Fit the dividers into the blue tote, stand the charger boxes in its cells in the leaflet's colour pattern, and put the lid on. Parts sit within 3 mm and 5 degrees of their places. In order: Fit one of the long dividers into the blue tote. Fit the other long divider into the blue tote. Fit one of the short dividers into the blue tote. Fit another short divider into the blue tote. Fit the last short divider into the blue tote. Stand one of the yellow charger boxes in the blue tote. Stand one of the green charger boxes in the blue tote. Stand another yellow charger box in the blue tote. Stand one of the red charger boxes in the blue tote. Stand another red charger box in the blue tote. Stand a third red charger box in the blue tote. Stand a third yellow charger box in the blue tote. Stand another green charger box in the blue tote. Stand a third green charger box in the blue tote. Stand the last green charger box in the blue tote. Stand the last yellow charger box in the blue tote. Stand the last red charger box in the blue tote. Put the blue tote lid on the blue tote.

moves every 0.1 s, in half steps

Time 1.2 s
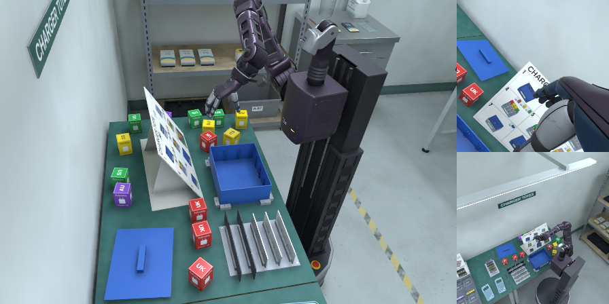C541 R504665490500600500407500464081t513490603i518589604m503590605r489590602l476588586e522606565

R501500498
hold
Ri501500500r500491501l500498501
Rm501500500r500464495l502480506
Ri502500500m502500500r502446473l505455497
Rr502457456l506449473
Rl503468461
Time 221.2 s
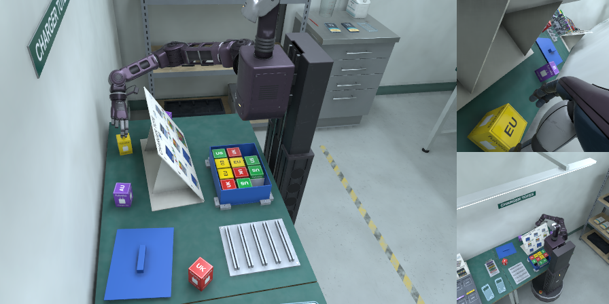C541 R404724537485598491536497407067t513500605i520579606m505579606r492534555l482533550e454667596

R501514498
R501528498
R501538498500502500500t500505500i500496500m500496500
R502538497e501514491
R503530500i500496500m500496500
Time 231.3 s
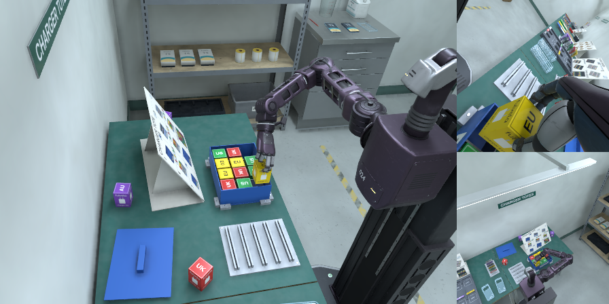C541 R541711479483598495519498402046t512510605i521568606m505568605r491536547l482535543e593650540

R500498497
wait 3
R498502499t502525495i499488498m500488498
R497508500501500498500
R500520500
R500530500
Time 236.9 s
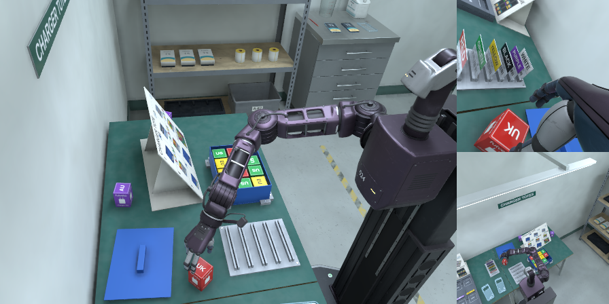C541 R491723389498600498438497421065t512500605i520578606m505579605r492534555l482533550e534661467

hold
R503500500
hold
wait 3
R504500501
hold
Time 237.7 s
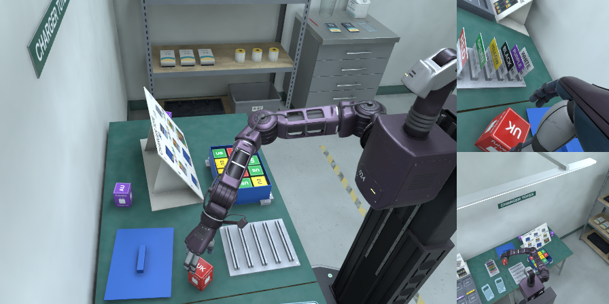C541 R491723390498600498438497422065t512500605i520578606m505579605r492534555l482533550e535662467

hold
hold
R501506498
R501516498
R503528500
R503534500t501503500i500496500m500495500
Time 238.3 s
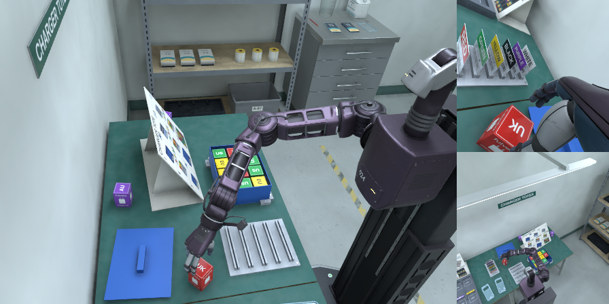C541 R491726390498600498438497422065t512500605i520578606m505579605r492534555l482533550e535664467

R503536500
R504530498t500503500m500495500
R503522500t500503500i500496500m500495500
R501512498t500503500m500495500
R501506498t500503500i500496500m500495500
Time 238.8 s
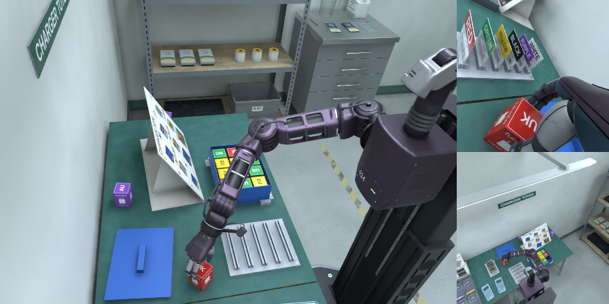C541 R491733390498600498438497422054t513505605i520572606m505571605r492534555l482533550e536668465

Rt500503500i500496500m500499500
Rt500503500i500496500m500501500
Rt500503500i500496500
Rt500503500i500499500m500497500
Rt501512499i500494499m500493499r500500498l501500498
Rt501522497i499490499m500489498
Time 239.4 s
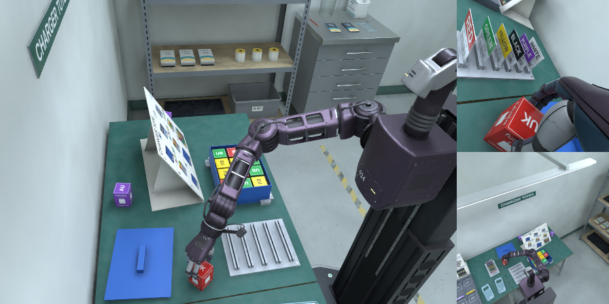C541 R491734390498600498438497422050t513507605i520569606m505570605r492534555l482533550e536668465

Rt502524496i499488498m500489497r500500497
Rt502525495i499487498m499487497l501500498
R501492498t502525495i499486498m499486497r500500498
R503482500r500500498l500500498
R502462501r500500498l500500498
R504440505
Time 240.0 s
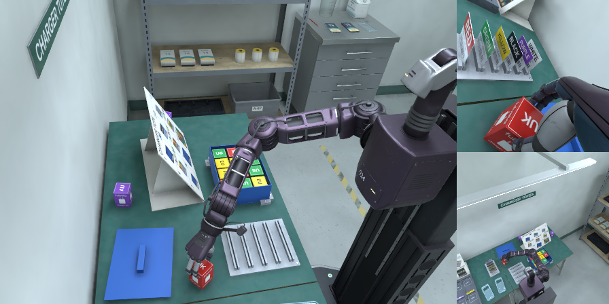C541 R492732390498600498438497422046t513509605i520568605m505568605r492534551l482533546e536667466

R507420515500502500500t501525495m500487497r500500498l500501498e491448530
R514406532500506500500
R521408557500510500500
R528424581500512500500r500501498l500501499
R532446599501514498500
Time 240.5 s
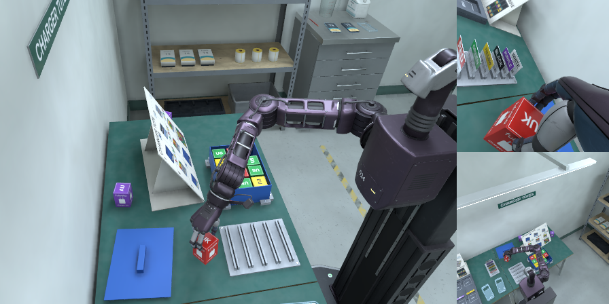C541 R495710401497600498434496425046t513509604i520568605m505568605r492534549l482534544e535654481

R535464609501516498500
R537480610501518498500e539480604
R536490614501518498500
R538498616501518498500
R538500616501518498500r500501499l500501499
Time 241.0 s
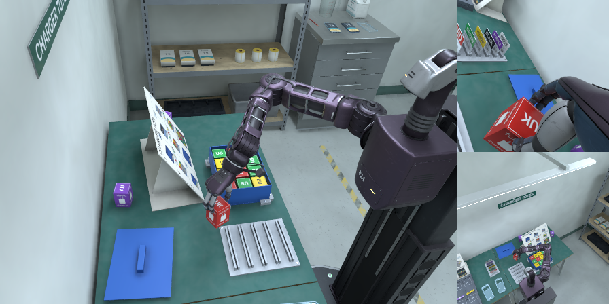C541 R502705426497600498424496435046t513509604i520568605m505568605r492534548l482534543e546650507

R538500616501518498500
R536500614501518498500
R536500614501518498500
R538500616501518498500
R539500614501518498500
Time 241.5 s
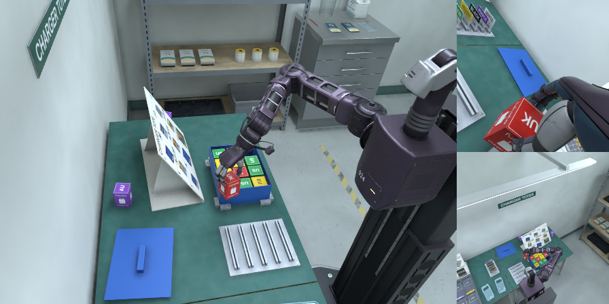C541 R511705455497600498415497447046t513509604i520568605m505568605r492535547l482535542e567651528

R537500613501518498500
R535500613501516498500
R535500613501516498500
R536500612503518500500
R536498612503518500500
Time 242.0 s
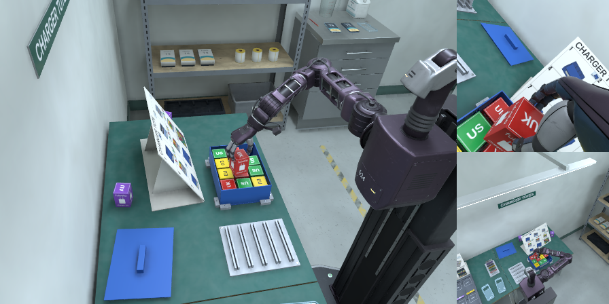C541 R521705487498600499407497462046t513509604i520568605m505568605r492535547l482535542e593650540

R536498612500518500500
R533498612500518500500
R532500607500516500500
R529502594501514498500
R523510578501512498500
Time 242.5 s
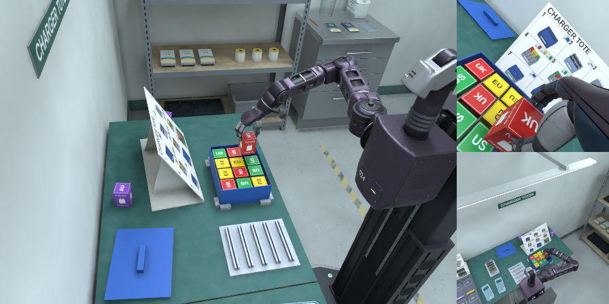C541 R530705514497600499403497476046t513509604i520568605m505568605r492535547l482535542e615648542

R518520557503510500500
R510524534
R504522515500504500500
R500516503
hold
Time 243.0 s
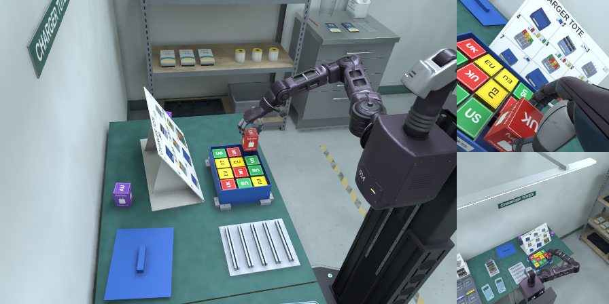C541 R532710523498600500402498481046t513509604i520568605m505568605r492535547l482535542e618647542

hold
hold
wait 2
R498500496
R496500495
hold
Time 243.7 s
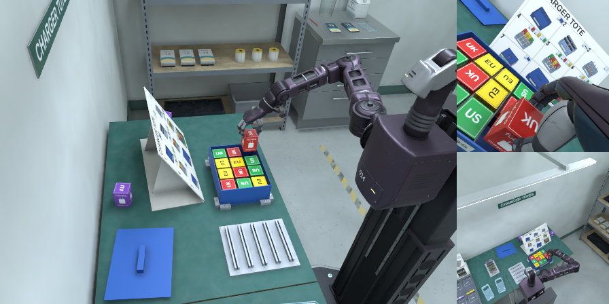C541 R532711523498600500402498481046t513509604i520568605m505568605r492535547l482535542e618647542

hold
hold
R500502497502498501500
R500506497503498500500
R501518498
R500528497
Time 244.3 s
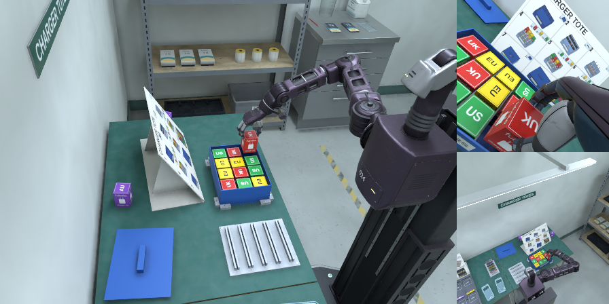C541 R532713523498600501402498480046t513509604i520568605m505568605r492535547l482535542e617647542

R500534497
R500530497
R501524498
R500516497
R500508497
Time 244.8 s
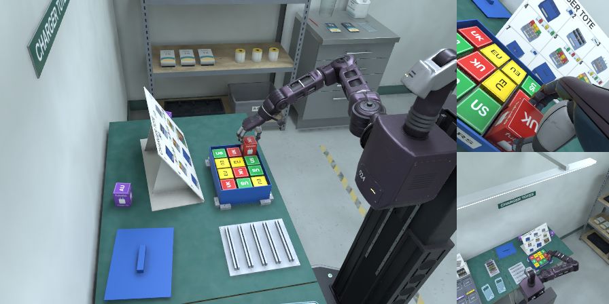C541 R532719523498600501402498480046t513509604i520568605m505568605r492535547l482535542e614648542

R500502497
hold
hold
R500508497
R500518497
R500524497
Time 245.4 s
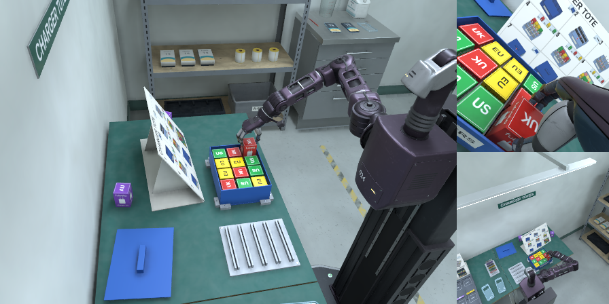C541 R532722523498600501402498480046t513509604i520568605m505568605r492535547l482535542e613648542

R500524497t500519497i499490499m500490498r500501500
R500522497t500507500i500497500m500497500
R500516497t500499500i500501500m500501500r500499500
R501510498t500497500i500503500m500503500r500499500
R500506497t500496500i500505500m500505500
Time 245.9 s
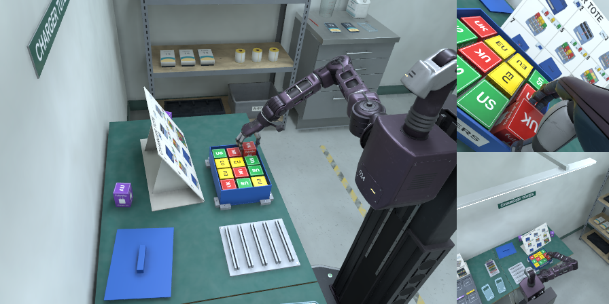C541 R532726523498600501402498480052t512506605i520570605m505570605r492535547l482535542e611649543

Rt500494500i500508500m500508500r500499503l500499503
Rt500496500i500505500m500505500l501497503
Rt500499500r500499506l500499504
hold
Rl500500501
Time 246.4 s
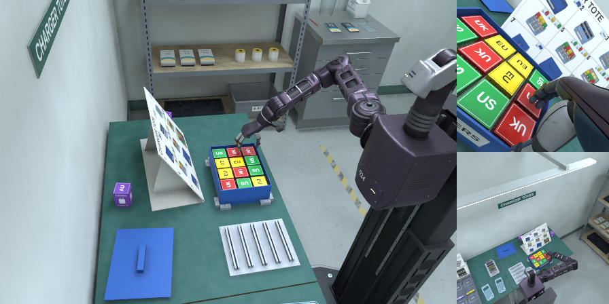C541 R532727523498600501402498480061t512502605i520576605m506576605r492534553l482534547e611649543

R501496498r500500503l501499503
R501488498
R501476498500502500500t500511500i500488500m500488500l500500503
R502464497500506500500
R503462495500510500500t500511500i500489500m500488500
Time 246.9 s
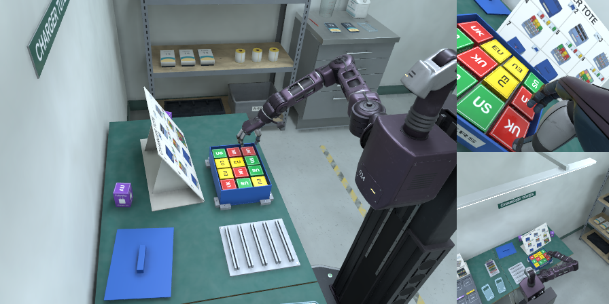C541 R532723523498600501402498482044t512510605i520567606m506567606r492534555l482533550e613648542

R503470495500512500500t500503500i500495500e519508501
R502480497500512500500t500503500e514508500
R502488497500508500500t500500499
Rt501506499i500496499m500497499l500500499
R500498497500502500500t500502500i500499500m500500499l501500500
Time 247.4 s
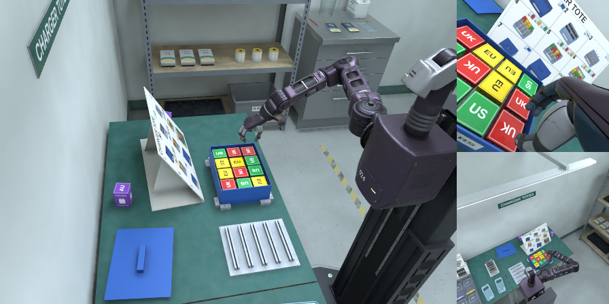C541 R533718522498600501401498489033t513515604i520561605m505561605r492534555l482533550e616649542

Rt500505500i500497500m500498499l500500499
Rt500499500i500502500m500502500l500499500
Rt500499500
hold
B500499505
B499496513
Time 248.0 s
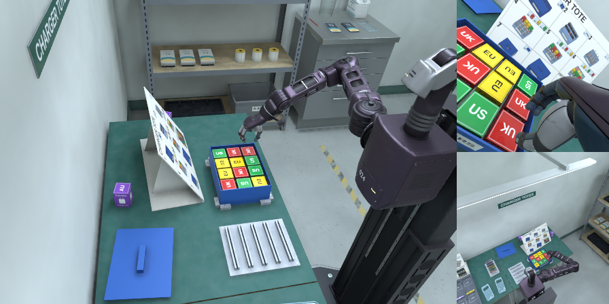C541 R533718522498600501401498490032t513517604i520562605m505562605r492534555l482532550e616649542

B498493523
B498490533
B498488543
B497486551
B496483560
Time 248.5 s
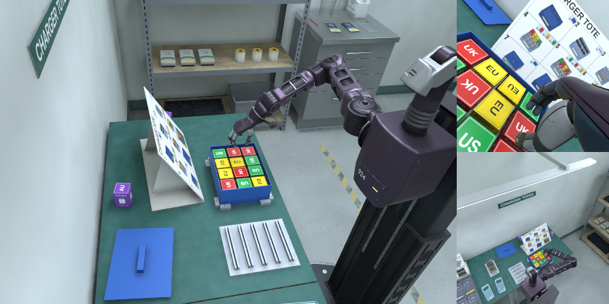C541 R523718515498600501402498479032t513517604i520562605m505562605r492534555l482532550e602649544

B496481566
B496479573
B496478578
B496477581
B496475584
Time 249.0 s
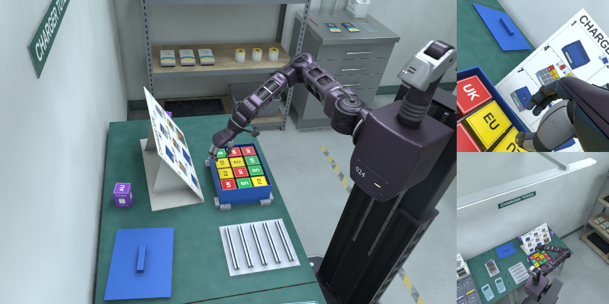C541 R503718492498600500412498453032t513517604i520562605m505562605r492534555l482532550e573649542

B496475587
B496475586
B496476585
B496476583
B496477581
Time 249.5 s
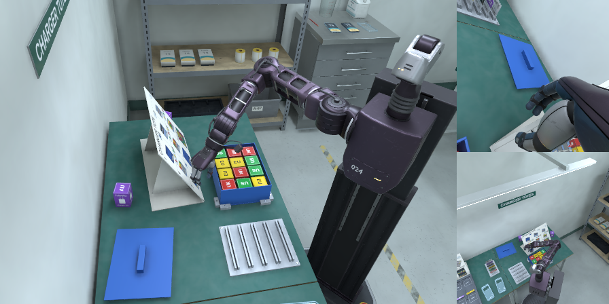C541 R489718462498600499430498429032t513517604i520562605m505562605r492534555l482532550e540649531

B496478578
B496480571
B497481565
B497484556
B497486549
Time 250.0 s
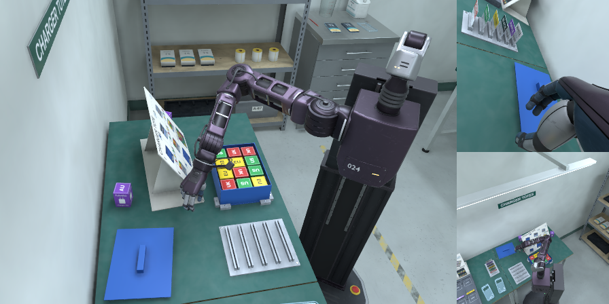C541 R484718437498600499448498415032t513517604i520562605m505562605r492534555l482532550e517649514

B497488541
B498491531
B499494521
B499497511
hold
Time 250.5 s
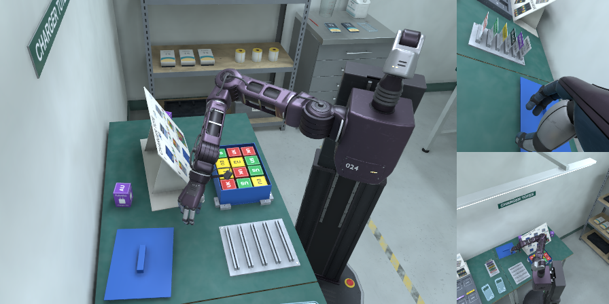C541 R484718424498600499458498409032t513517604i520562605m505562605r492534555l482532550e509649506

hold
hold
hold
hold
R498500496500504500500
R492502494500508500500
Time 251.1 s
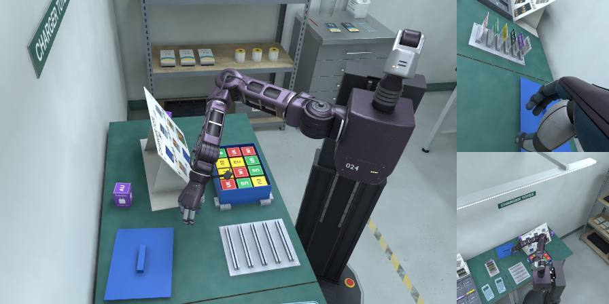C541 R484718424498600499458498409032t513517604i520562605m505562605r492534555l482532550e509649506

R484504488500514500500
R474508484500520500500
R465510480502528501500
R457512477502534501500
R454512475500538500500l500501500
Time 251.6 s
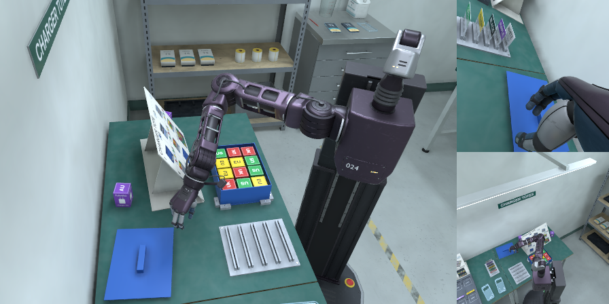C541 R477720420498600499441498419032t513517604i520562605m505562605r492534555l482532550e506651500

R450514474500540500500
R450512474500540500500
R453512473500538500500
R453512473500540500500
R451514475500540500500
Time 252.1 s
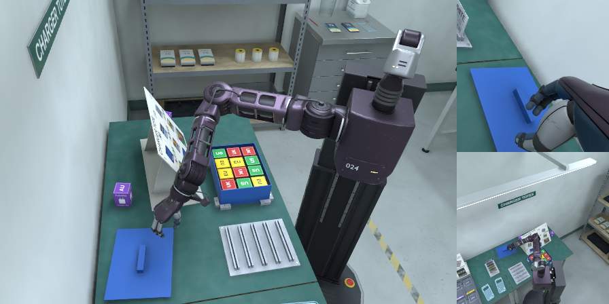C541 R464723414499600500417499444032t513517604i520562605m505562605r492534555l482533550e500652487

R451514475502540501500
R454514475502538501500
R454512475500538500500
R453512476500538500500
R458510480500534500500
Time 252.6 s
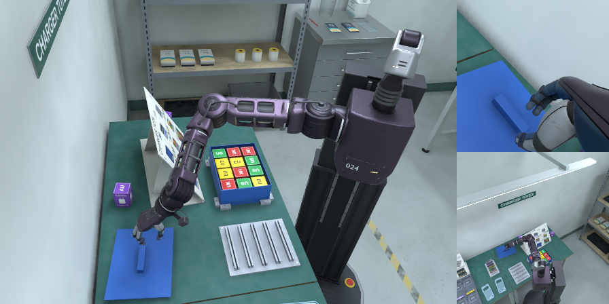C541 R452727408500600500403500475032t513517604i520562605m505562605r492534555l482533550e496653471

R464512482500528500500
R473516486500522500500
R481522489500518500500e501504454
R490522493
R496514495500504503500
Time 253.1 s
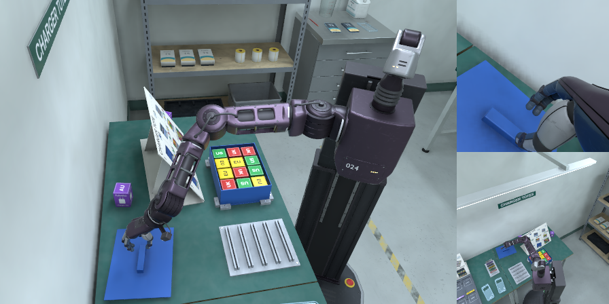C541 R445732405501600500400501493032t513517604i520562605m505562605r492534555l482533550e496654459

R502508501
hold
hold
hold
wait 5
R503504502
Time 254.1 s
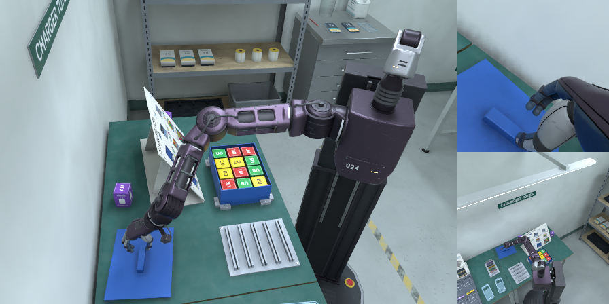C541 R445733405500600500400500493032t513517604i520562605m505562605r492534555l482533550e496655459

R504512501
R503522500
R504532498498500499500
R504536498
R503536500
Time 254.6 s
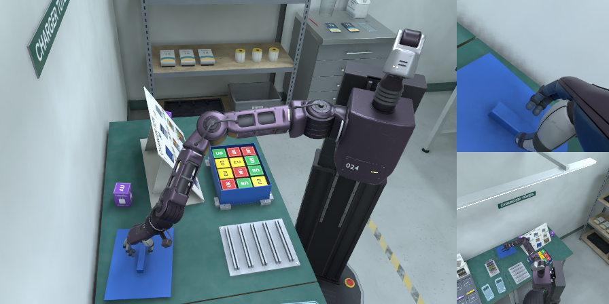C541 R445739404501600500400501493032t513517604i520562605m505562605r492534555l482533550e497658456

R503528500
R503524500t500505500i500496500m500496500
R502516501
R503510500i500496500m500496500
Rt500504500i500496500m500496500
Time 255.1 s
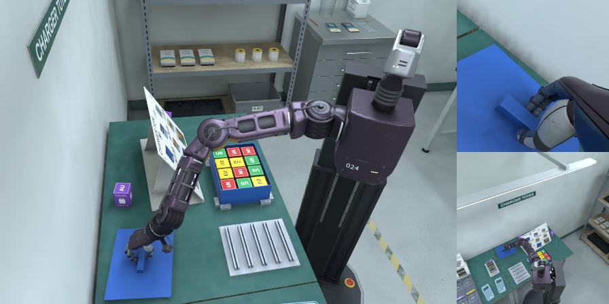C541 R445745404500600500400500493024t513521604i520558605m505558605r492534555l482533550e497661453

Ri500496500m500496500
Rt500503500i500496500m500496500
Rt500503500i500496500m500496500
Rt500504500i500501500m500501500
Rt500503499i500498499m500499499
Rt501510497i499494498m499495498r500500498l501500499
Rt501517494i499490497m499490496l501500498
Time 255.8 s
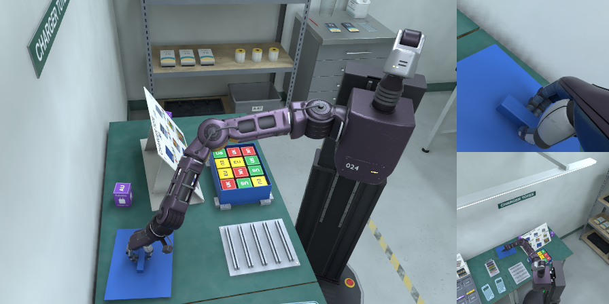C541 R445745404500600500400500493016t513526604i520554605m505554605r492534554l482533549e497661453

Rt502519493i498489497m499490496r500500497
R502492501m500490496l500500498
R503484502r500500498l500500498
R504464501r500500498
R506440499500498500500r500500498l500500498
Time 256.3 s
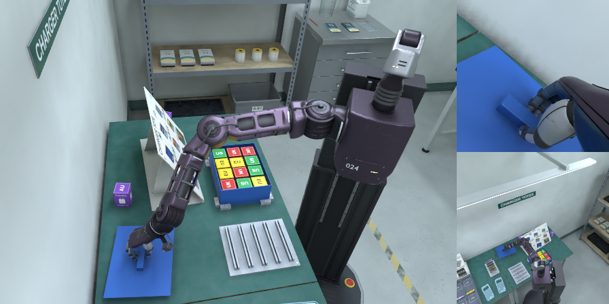C541 R445741404500600500400500493015t513526604i519554605m505554605r492533551l482533546e497659455

R514416498500496500500
R528402495500490500500r500500498l500501498
R549400493500484500500
R570410488500476500500
R592426482500470500500r499501499l500501499
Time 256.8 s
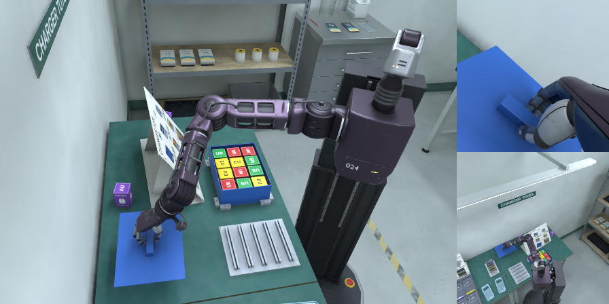C541 R456719403500600500402500480015t513526604i519554605m505554605r492533549l482534544e496652468

R606446480500466500500
R614464478501462498500
R620478477501460498500t501518494r500501499l500500499
R622488477501460498500
R622492477500460497500
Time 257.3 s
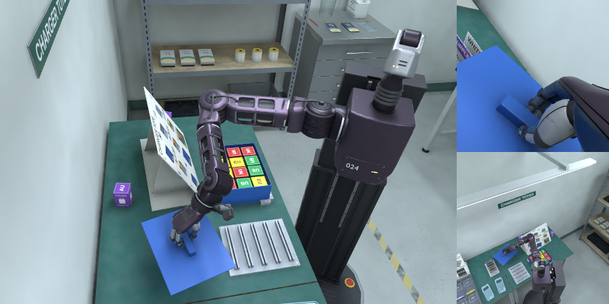C541 R484712397500600500413500450015t513526604i519553605m505553605r492535548l482535543e497651475

R622494477500458497500
R623496475501458498500
R622496477501460498500
R622496477501460498500
R617496478501460498500
